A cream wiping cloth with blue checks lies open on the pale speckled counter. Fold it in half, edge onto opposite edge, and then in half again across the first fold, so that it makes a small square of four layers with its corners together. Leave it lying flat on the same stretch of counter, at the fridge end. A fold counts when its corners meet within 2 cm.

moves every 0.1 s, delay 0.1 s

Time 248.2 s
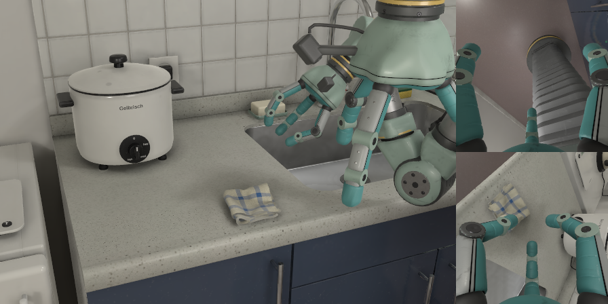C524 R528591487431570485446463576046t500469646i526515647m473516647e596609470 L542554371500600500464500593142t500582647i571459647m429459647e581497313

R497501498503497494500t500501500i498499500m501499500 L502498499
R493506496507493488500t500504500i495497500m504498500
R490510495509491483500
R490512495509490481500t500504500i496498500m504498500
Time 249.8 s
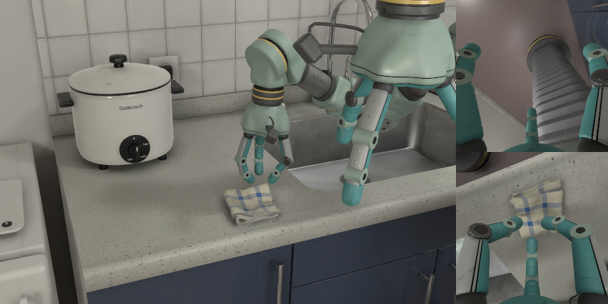C524 R517616481498600499410498544031t500476647i520512646m479512647e578586504 L542554371500600500464500593142t500582647i571459647m429459647e581497312

hold
hold
hold
R501498499
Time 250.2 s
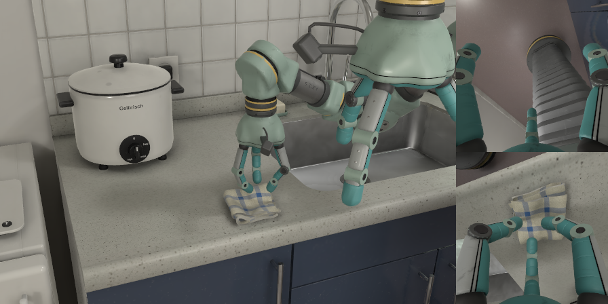C524 R517617480500600500410500544031t500476647i520512646m479512647e577586504 L542554371500600500464500593142t500582647i571459647m429459647e581497312

R501503499
R500510499499500500500
R500516500
R501519501
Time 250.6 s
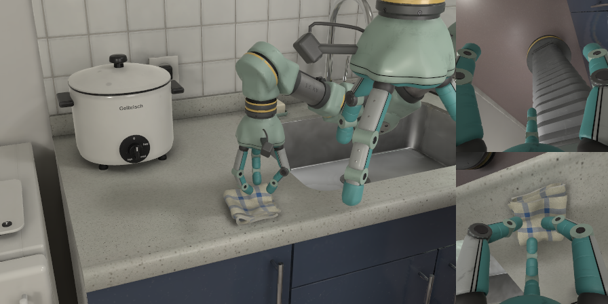C524 R517620480500600500410500544031t500476647i520512646m479512647e578589501 L542554371500600500464500593142t500582647i571459647m429459647e581497312

R501518502
R501516502
R500513502
R501511501
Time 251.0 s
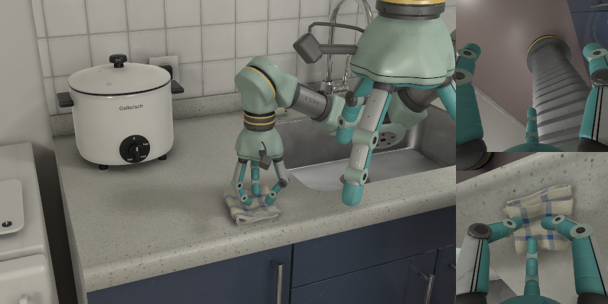C524 R516626481500600499410501544031t500476647i520512646m479512647e580593497 L542554371500600500464500593142t500582647i571459647m429459647e581497312

R501508500
hold
R502501500
hold
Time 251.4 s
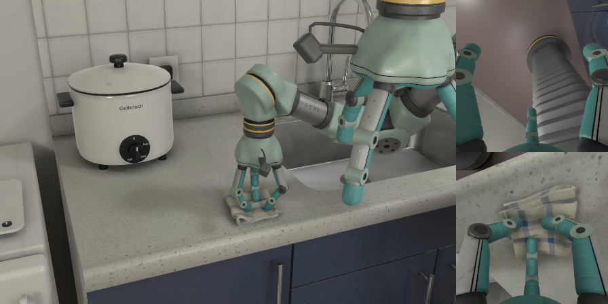C524 R516629481500600499410500544031t500476647i520512646m479512646e581594495 L542554371500600500464500593142t500582647i571459647m429459647e581497312

hold
R497501501501500500500
R492501503i501500500
R486501505
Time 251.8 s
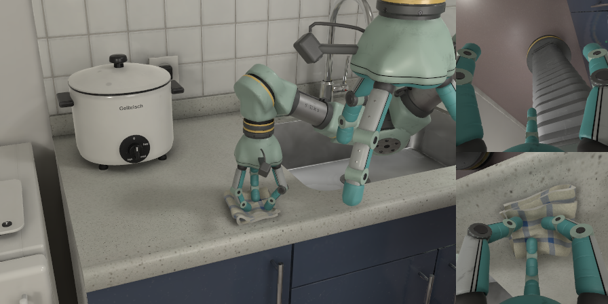C524 R515629482500600500410500544031t500476647i520512646m479512646e580594495 L542554371500600500464500593142t500582647i571459647m429459647e581497313

R482501506
R477501507e481499481
R474501508e477498476
R472501509i501501501
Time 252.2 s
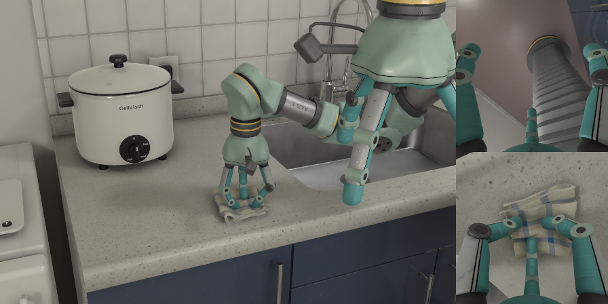C524 R508629484500600500410501544031t500476646i521511646m479511646e574593490 L542554371500600500464500593142t500582647i571459647m429459647e581497313

R472501509m499501501
R474501509501500501500
R477501508
R481501507m499502501e481493479
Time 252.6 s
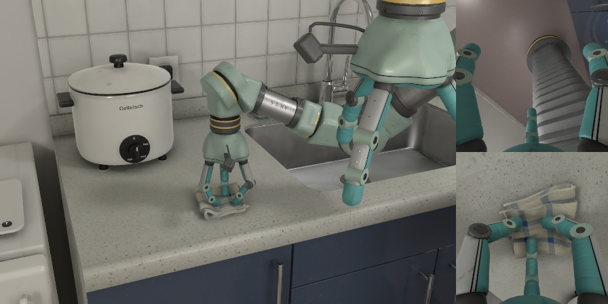C524 R498629488500600500410500544031t500476646i521511647m479511647e566590485 L542554371500600500464500593142t500582647i571459647m429459647e581497313

R486501504e484494480
R492501502
hold
Ri501502500
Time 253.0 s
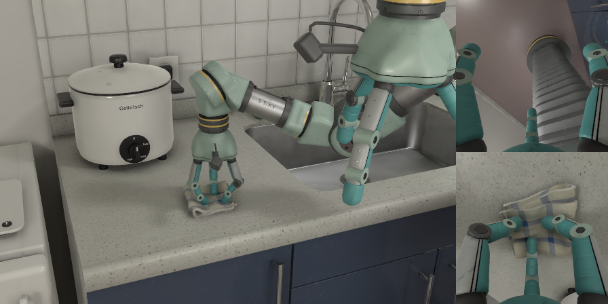C524 R494629489500600500410500544032t500476647i521512647m479512647e562588481 L542554371500600500464500593142t500582647i571459647m429459647e581497313

hold
hold
Rm490506500
Ri500501501
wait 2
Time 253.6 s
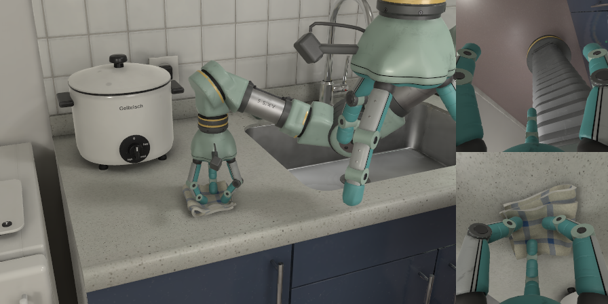C524 R494629489500600500410500544037t500476646i521513647m473516646e562588480 L542554371500600500464500593142t500582647i571459647m429459647e581497312

hold
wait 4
R501496500
R501490500
R501484500500501500500
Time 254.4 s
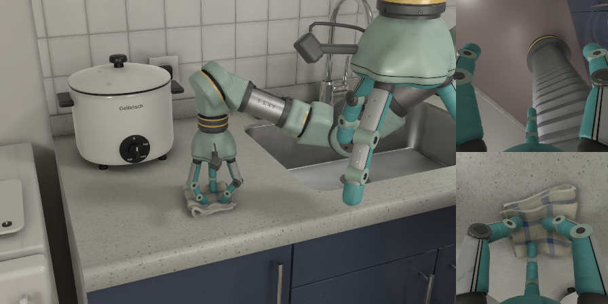C524 R494628489500600500410500544039t500476647i521513647m471517646e562588481 L542554371500600500464500593142t500582647i571459647m429459647e581497313

R502478500
R503472500
R504468500
R503475501
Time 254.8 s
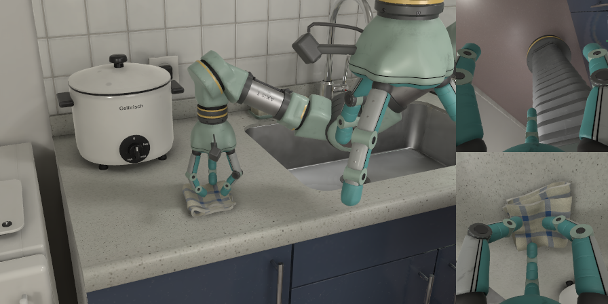C524 R494622489500600500411500545040t500476647i521513647m470518647e561584486 L542554371500600500464500593142t500582647i571459647m429459647e581497312

R502485500
hold
hold
hold
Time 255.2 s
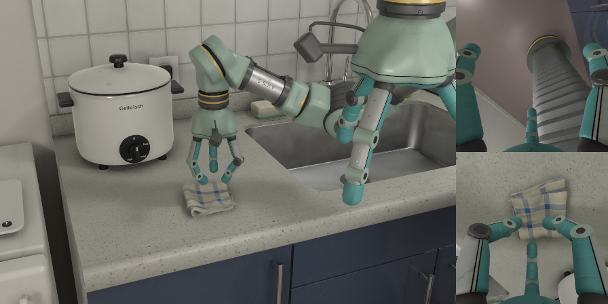C524 R494617489500600500411500545040t500476647i521513647m470518647e561582489 L542554371500600500464500593142t500582647i571459647m429459647e581497312

R502486498500498500500t500492500i507503499m502498500
R503474497500495500500t500483500i514507499m495503500
R503463496500493500500t500483500i515508500m493504500
R504461495500492500500i511506500
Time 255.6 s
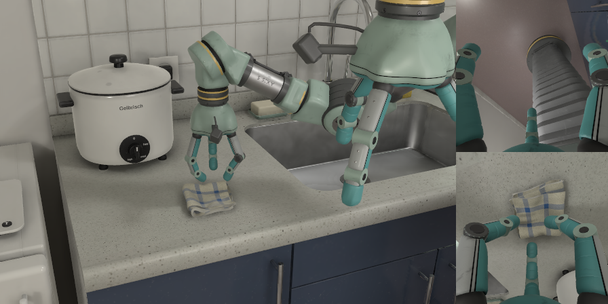C524 R495612489500600500409500542055t500465647i529517647m468518647e560578494 L542554371500600500464500593142t500582647i571459647m429459647e581497312

R504460494500491500500
R505460492499491500500
R505459491499491500500i501500500
R505461491499491500500
